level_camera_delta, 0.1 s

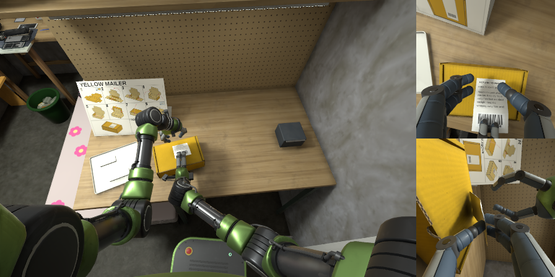R -119 848 421, -10 17 98, -5 -99 16, 0, tips 0 -7 144, 12 5 146, -12 5 146. L -159 827 506, -5 99 16, 96 0 28, 40, tips 0 29 146, 12 -28 147, -12 -28 147. Base. Camera 974, 0 86 52, 100 0 0

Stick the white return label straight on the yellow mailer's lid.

R499516503500500500500t500516491i500484492m500486493 L513532498500499500500t500500500i500500500m500500500 B500500500
